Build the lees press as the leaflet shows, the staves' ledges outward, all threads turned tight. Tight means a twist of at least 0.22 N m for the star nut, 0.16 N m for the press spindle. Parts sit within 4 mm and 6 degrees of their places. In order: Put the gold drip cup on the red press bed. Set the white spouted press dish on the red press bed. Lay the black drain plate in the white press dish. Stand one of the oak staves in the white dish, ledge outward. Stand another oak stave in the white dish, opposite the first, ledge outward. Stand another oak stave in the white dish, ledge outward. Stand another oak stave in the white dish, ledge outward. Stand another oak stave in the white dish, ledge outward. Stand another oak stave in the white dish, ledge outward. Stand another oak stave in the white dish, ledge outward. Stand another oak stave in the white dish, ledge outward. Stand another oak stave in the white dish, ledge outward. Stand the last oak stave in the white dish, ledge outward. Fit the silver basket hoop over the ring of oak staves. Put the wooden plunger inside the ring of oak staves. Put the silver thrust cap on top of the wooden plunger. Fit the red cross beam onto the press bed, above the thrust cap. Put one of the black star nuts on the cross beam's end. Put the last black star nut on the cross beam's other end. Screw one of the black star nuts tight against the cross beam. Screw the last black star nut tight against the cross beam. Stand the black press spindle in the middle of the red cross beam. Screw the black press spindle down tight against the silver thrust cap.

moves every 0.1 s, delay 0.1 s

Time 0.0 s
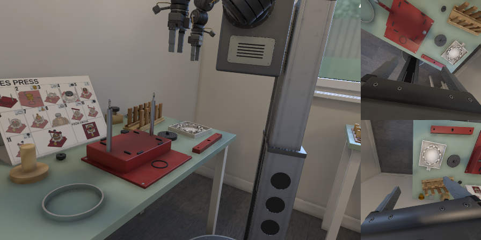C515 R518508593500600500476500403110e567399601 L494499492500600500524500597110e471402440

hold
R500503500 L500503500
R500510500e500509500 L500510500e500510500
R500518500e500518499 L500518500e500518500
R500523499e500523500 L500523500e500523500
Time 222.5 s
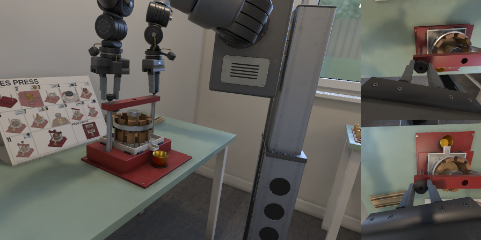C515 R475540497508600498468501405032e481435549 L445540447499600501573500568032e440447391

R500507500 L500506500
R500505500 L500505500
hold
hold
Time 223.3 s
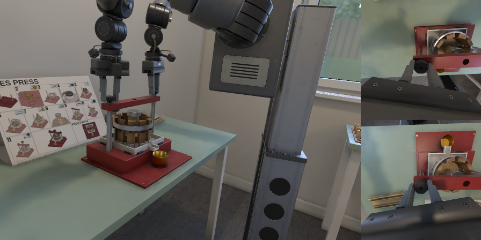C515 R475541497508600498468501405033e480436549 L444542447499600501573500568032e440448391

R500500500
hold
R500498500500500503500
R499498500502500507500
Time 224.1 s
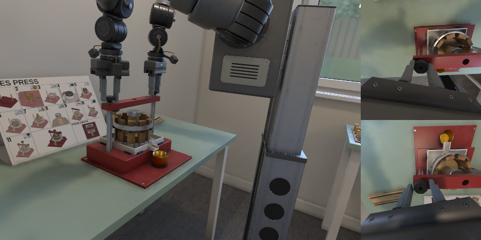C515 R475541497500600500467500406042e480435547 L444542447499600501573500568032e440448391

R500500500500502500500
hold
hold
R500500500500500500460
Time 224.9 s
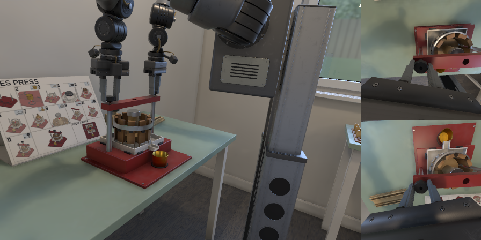C515 R475541497500600500464500407033e480435547 L444542447499600501573500568032e440448391

hold
R500500500500514500500e501497498 L501502500500513500500
R500500500500538500500 L501502500500537500500
R500500500500554500500 L502502500500555500500e501496501
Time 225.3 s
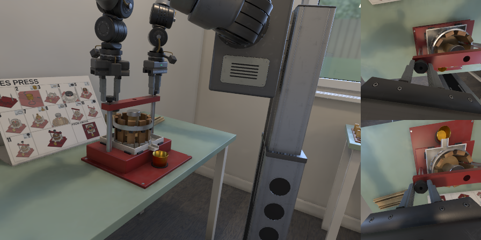C515 R475541497500600500451500413032e480435547 L444542447499600501582500557032e440448391

R500500500500560500500 L502502500500561500500
R500500500500560500500 L502502500500561500500
R500500500500561500500e500502501 L502502500499562500500e502495504
R500500500500561500500 L502502500499562500500
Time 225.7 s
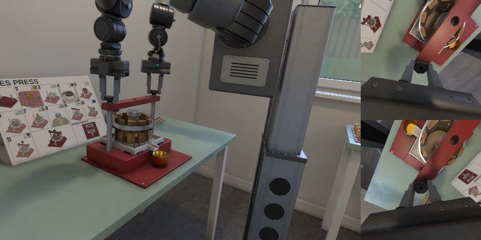C515 R475541497500600500404500471032e480436547 L445542447500600502599500485032e440446391

R500500500500561500500 L502502500500561500500e503493506
R500500500500561500500 L502502500500562500500
R500500500500560500500e499501500 L502502500499561500500
R501500500500561500500 L502502500500562500500
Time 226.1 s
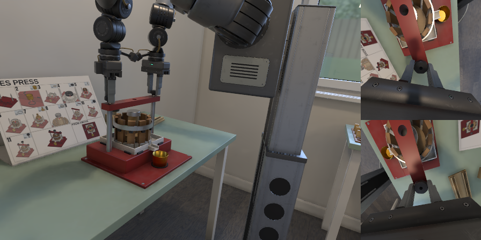C515 R475542497500600500418500557032e480437548 L445542447501600501550500413032e441443392

R501500500500562500500 L502501500500562500500
R501500500500561500500e500502500 L502501500500561500500e503493506
R501500500500560500500 L502501500500561501500
R501500500500561500500 L502501500500563501500
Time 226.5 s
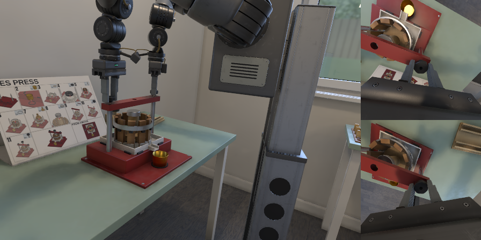C515 R475542497500600500504500600032e479438548 L445542447501600500454500411032e442440394

R501500499500561500500e499502500 L502501500500563500500
R501500499500561501500 L502501500500562500500e503493505
R501500499500561501500 L502501500500561500500
R501500499500562500500 L502501500500562500500
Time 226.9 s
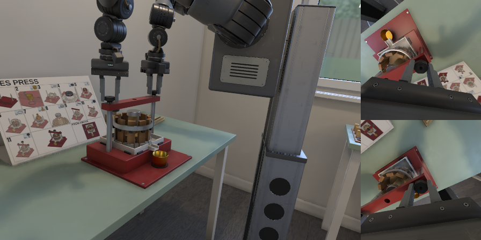C515 R475542497500600500574500568032e479439548 L445542447500600500404500471032e443438396

R501500499499561500500e500503502 L502501500500562500500e503494504
R500500499499560501500 L502501501500561500500
R500500499500560501500 L502501501500561500500
R500500499500561500500e499503501 L502500501500561499500e499502499
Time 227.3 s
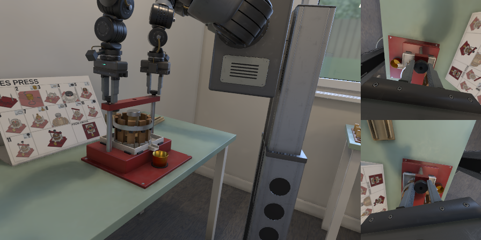C515 R475542497500600500596500473032e479440549 L444542447500600500424500566032e444435397

R500500499500561501500 L502500501500562499500
R500500499500547501500 L502500501500548499500
R500500499500524501500 L502500501500525499500
hold
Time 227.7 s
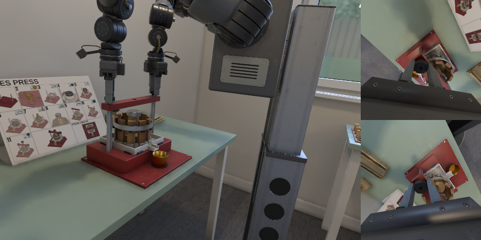C515 R475542497501600500552500415032e479441550 L444542447500600500489500599032e444435397

hold
hold
R500500499500499500510 L502500500500500499510
hold
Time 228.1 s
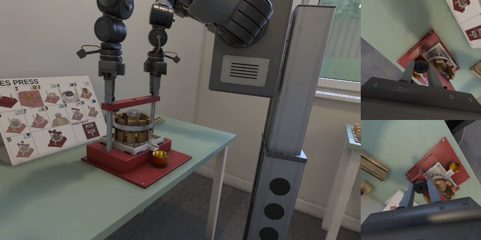C515 R475542497501600500550500413032e478442550 L444542447500600500492500600032e444435397

hold
L501500500500500500500
R500500500500487501500 L500500501500487500500
R499500500500463500500e501496498 L500500500500463500500
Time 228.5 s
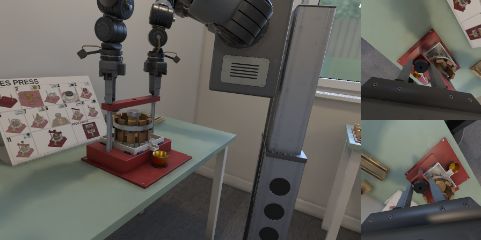C515 R475542497501600500552500415042e478442550 L445542447500600500490500600042e444435397

R500500500500445500500 L500500500500445500500
R500500500500440500500 L500500500500440500500
R500500500500440500500e501496498 L500500500500440500500
R500500500500439500500 L500500500500439500500
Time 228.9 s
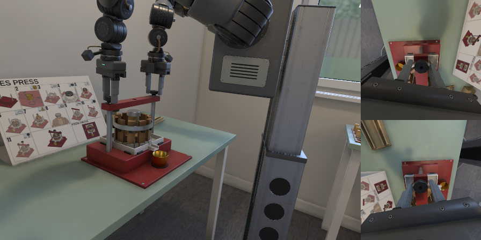C515 R475542497500600500597500476042e479441550 L445542447500600500423500564042e443438396

R500500500500439500500 L500500500500439500500e498504498
R500500500500439500500 L500500500500439500500
R500500500500439500500e501496497 L500500500500439501500
R500500500500439500500 L500500500500439500500
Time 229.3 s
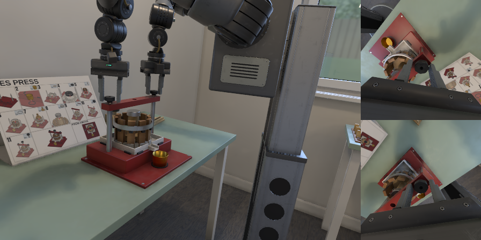C515 R475542497500600500579500561042e479440549 L445542447500600500402500480042e442440394

R500499500500439500500 L500499500500439500500e498504498
R500499500500439500500 L500500500500439500500
R501500500500440500500 L501500500500440500500
R501501500500439500500e501497498 L500500500500439500500e499505499
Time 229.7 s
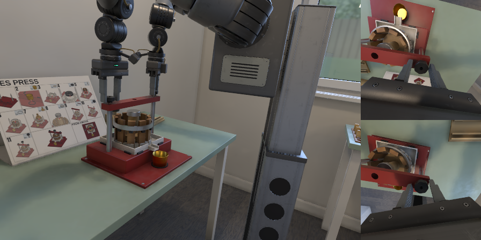C515 R475542497500600500501500600042e479438548 L445542447500600500455500411042e441443393

R500500500500440500500 L500500500500440500500
R500499500500439500500 L500500500500439500500
R500499500500439500500e501497499 L501500500500439500500e498505500
R500500500500440500500 L500500500500440500500
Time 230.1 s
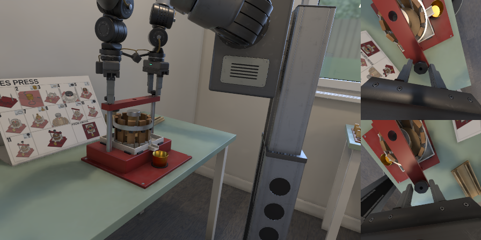C515 R475542497500600500423500564042e480438548 L445542447500600500542500409042e440446392

R500500500500439500500e501497499 L500500500500439500500
R500500500500439500500 L500500500500439500500
R500500500500439500500e501497499 L500500500500439500500e499504500
R501500500500439500500 L500500500500439500500
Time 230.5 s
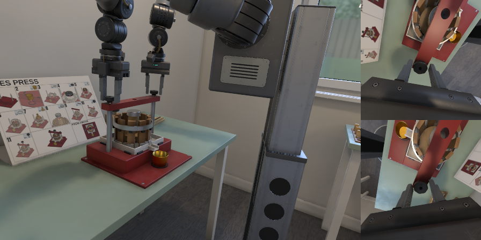C515 R475542497500600500402500479042e480436547 L445542447500600500597500476042e440448392

R501500500500439499500 L501500500500439500500
R500500500500440499500e501497497 L501500500500440500500
R500500500500453500500 L500500500500453499500
R500500500500477500500 L500500500500477499500
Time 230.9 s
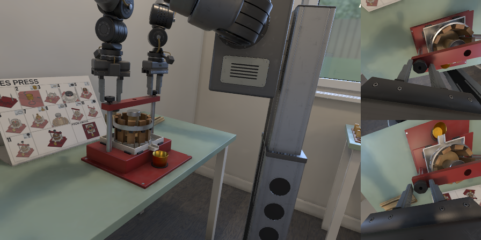C515 R475542497500600500453500412042e480435547 L445542447500600500580500559042e439450391

L501500500500494500500
hold
hold
R500500500500500500460 L500500500500500500460
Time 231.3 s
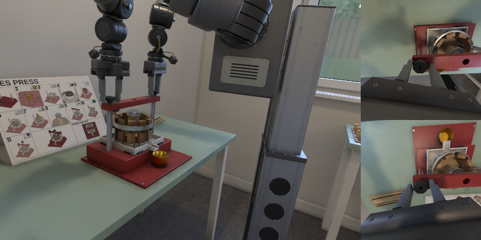C515 R475542497501600500464500407042e480435546 L445542447500600500573500568042e439451391

R500500500500500500460 L500500500500500500460
R500500500500500500460 L500500500500500500460
R500500500500500500463
hold
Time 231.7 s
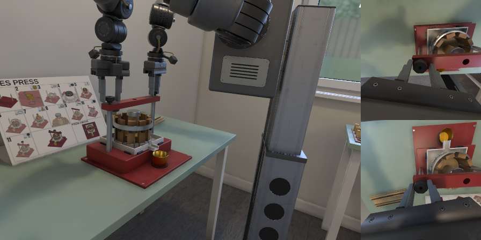C515 R475542497501600500464500407033e480435547 L445542447500600500573500568042e439451391

hold
L501500500500500500465
hold
R500500499500513501500 L502500501500514499500e501495501
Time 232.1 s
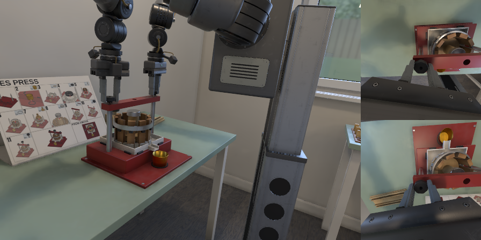C515 R475542497501600500464500407033e480435547 L445542447500600499573501569032e439451391

R500500499500537501500 L501500501500538499500
R500500499500555500500 L501500501500555500500
R500500499500561500500e499502502 L502500501500561500500
R500500499500561500500 L502500501500561499500
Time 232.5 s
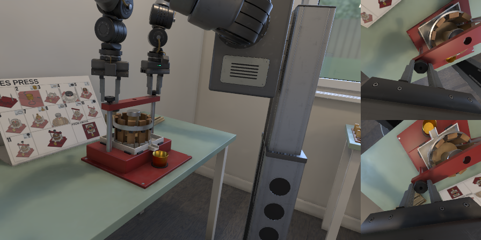C515 R475542497500600500419500441033e480436547 L445542447500600499598500518032e439449391

R500500499500562501500e500501501 L502500501500562499500e502493502
R500500499500562501500 L502500501500562500500
R500500500499561501500e500501501 L502500501500562500500
R500500500499562501500 L502500501500563499500
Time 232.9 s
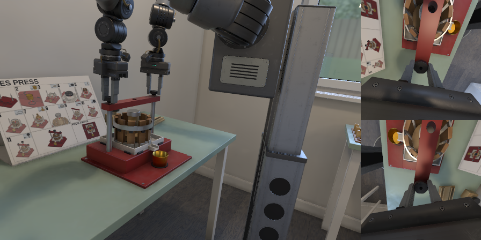C515 R475542497500600500403500526032e480437547 L444542447499600499576500435032e440447392

R500500500500562500500 L502500501500561499500e502493502
R500500500500561500500 L502500501500561500500
R500500500500561501500 L502500501500562500500
R501500500500561501500e500501500 L502500501500562499500e502494502
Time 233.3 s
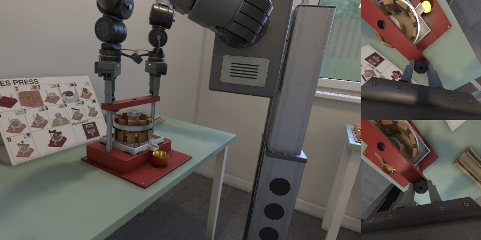C515 R475542497500600500461500592032e479438548 L444542447499600500496500400032e441444393

R501500500500561501500 L502500501500562499500
R501500500500561500500 L502500500500562500500
R501500499500560500500e499502499 L502500500500561500500
R501500499500561500500 L502500500500562500500
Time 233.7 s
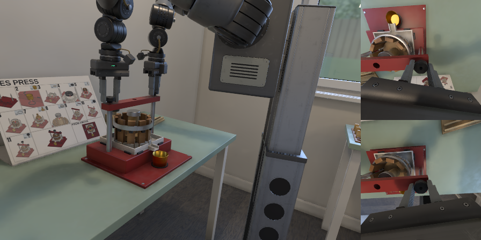C515 R475542497500600500537500593032e479439549 L444542447500600500427500432032e441442393

R501500499500561500500 L502500500500562500500e503493504
R501500499500561500500 L502500500500562500500
R500500499500560500500e499501500 L502500500500561500500
R500500499500561500500 L502500500500562500500
